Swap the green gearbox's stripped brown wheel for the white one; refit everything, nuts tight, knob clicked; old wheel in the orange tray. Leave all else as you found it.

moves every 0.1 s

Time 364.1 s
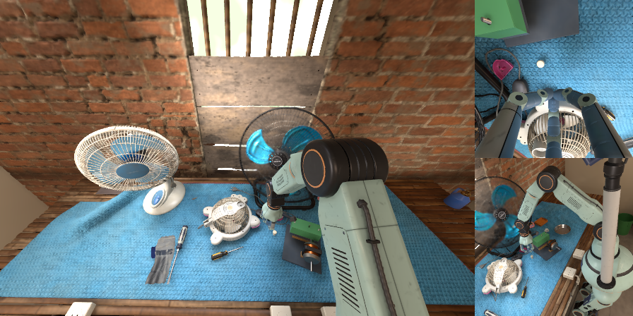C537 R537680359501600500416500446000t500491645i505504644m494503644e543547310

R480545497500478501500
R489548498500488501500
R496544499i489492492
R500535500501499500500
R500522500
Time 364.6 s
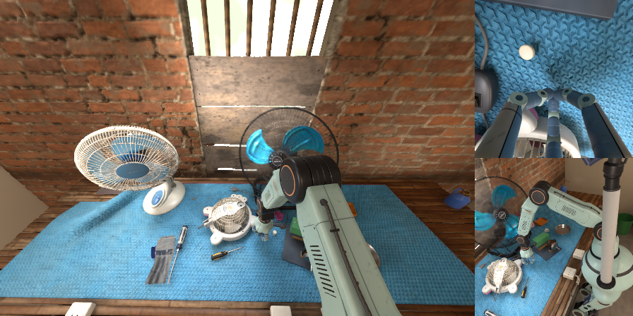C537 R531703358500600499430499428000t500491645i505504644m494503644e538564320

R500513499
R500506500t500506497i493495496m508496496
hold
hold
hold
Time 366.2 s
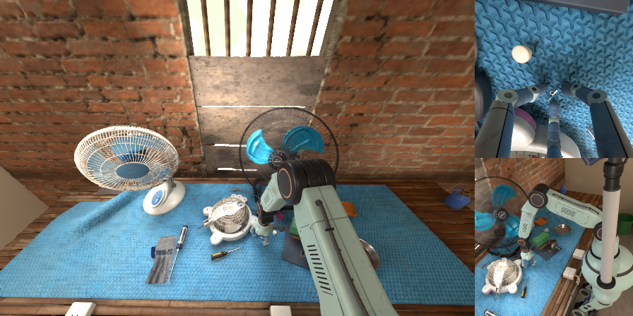C537 R531707358500600500430500428028t500477646i519511646m481511646e538567321

hold
R500499500m499500500
hold
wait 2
R500491500
R500482500
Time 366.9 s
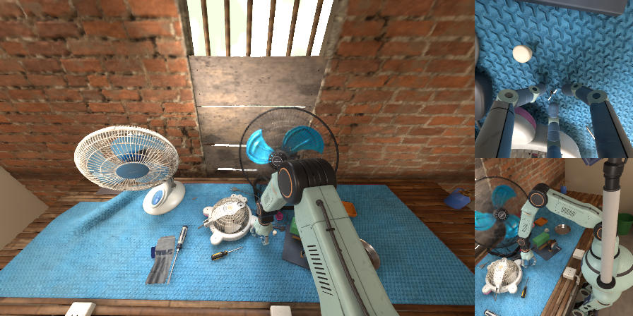C537 R531705358500600500430500428030t500477647i519512647m480511647e538566320

R500475500
R500472500
R500477501
R500484500
R500492500
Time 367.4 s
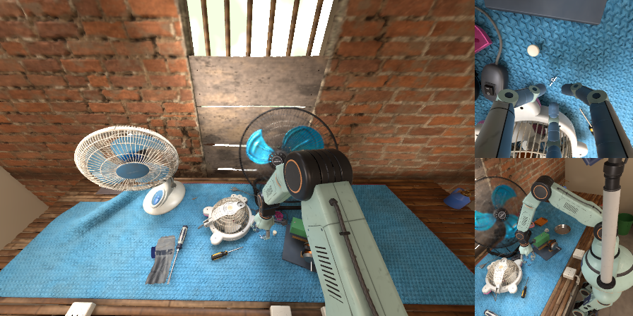C537 R531693358500600500430500428030t500477647i519512647m480511647e539556315

hold
hold
hold
Rt500497501i503501501m498502501
Rt500483505i515508505m486509505
Rt500462505i533519505m467519505
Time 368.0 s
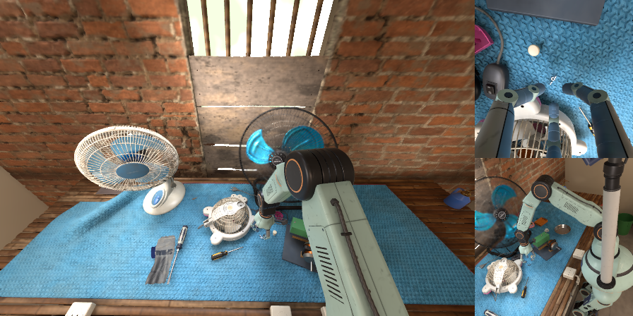C537 R531692358500600500430500428033t500475647i521512647m479512647e539556315

Rt500452500i544525500m456525500
Rt500458495i538522495m462521495
Rm477513494
hold
hold
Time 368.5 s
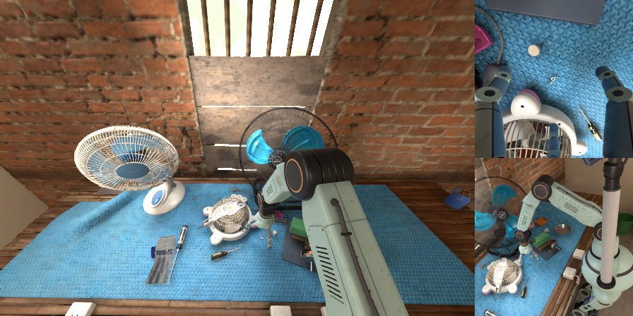C537 R531692358500600500430500428142t500419647i569540647m431540647e539556315

hold
hold
R501487500t500513500i490494500m510494500
R503473499500501500500t500513500
R508461497500505500500t500511500i490495500m510495500
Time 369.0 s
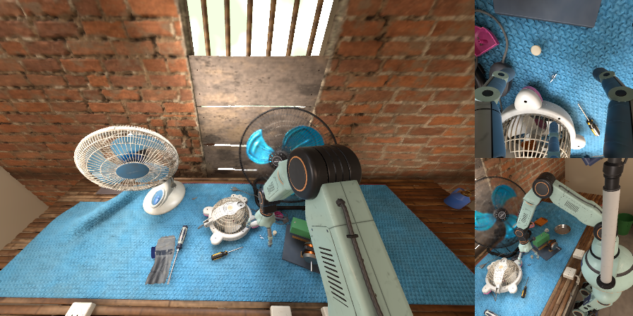C537 R531686358500600500430500429129t500428647i563536647m437536647e540551312

R516457495500510500500t500507499i491495499m509495499
R530463492499517500500t500506500i490495500m510495500
R542476489499523500500t500505500i490494500m510494500
R549486489499526500500t500506500i490494500m510494500
R551492491499528500500t500507500i490494500m510494500
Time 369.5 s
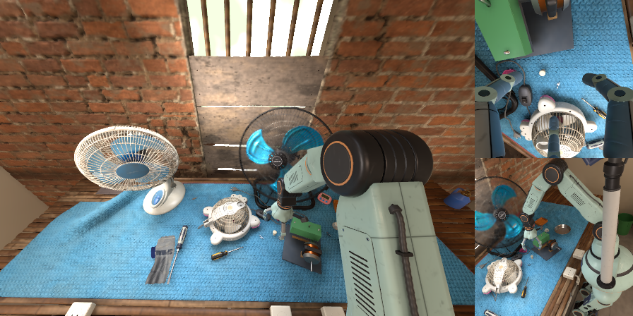C537 R549670353499600500410499457102t500437647i549529647m451529647e551538302

R554494495500530499500t500508500i496498500m504498500
R553494499500529499500t500508500i496497500m504498500
R553493502499529499500t500508500m503498500
R552495505499528499500t500498500m502499500
R549500507500526499500t500502500i491495499m508495499
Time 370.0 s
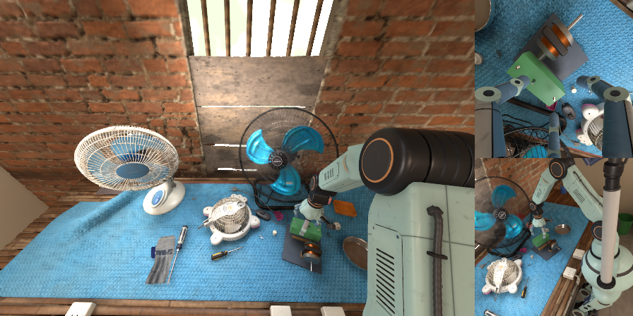C537 R579666353500600500401500513084t500448647i543524647m458525647e565537300

R542506508500523499500t500501500i499500500m501499500
R527513505500515500500t500508499i493497499m507496499
R511517502500506500500t500504499i503502500m497502500
R503512501500502499500t500502500
R500504500
